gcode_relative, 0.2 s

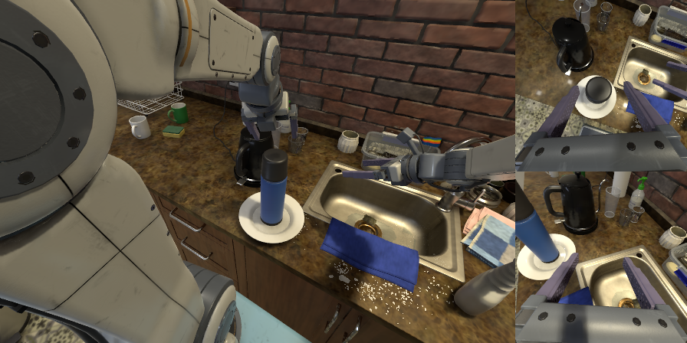R 806 64 212, 34 75 -57, 91 -41 -1, 80. L 653 258 340, 56 11 -82, 39 -91 15, 80. Camera 232 45 621, 65 40 -65, 53 -85 0

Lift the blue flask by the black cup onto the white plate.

M2
